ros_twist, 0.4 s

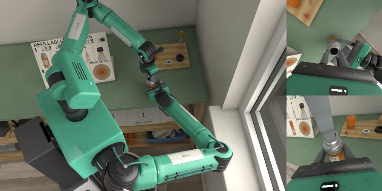R 468 192 92, 10 90 -42, 99 -12 -1, 57. L 468 196 163, 0 -1 -100, 0 -100 1, 32. Base. Camera 68 -533 1327, 22 48 -85, 84 -54 -8

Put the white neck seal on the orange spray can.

right_twist: {linear: {x: -0.001, y: 0.000, z: 0.001}, angular: {x: 0.00, y: 0.00, z: 0.00}}
right_gripper: {position: 0.047}
left_twist: {linear: {x: 0.116, y: 0.060, z: 0.006}, angular: {x: 0.00, y: 0.00, z: 0.00}}
left_gripper: {position: 0.058}
cmd_vel: {linear: {x: 0.000, y: 0.000}, angular: {z: 0.000}}
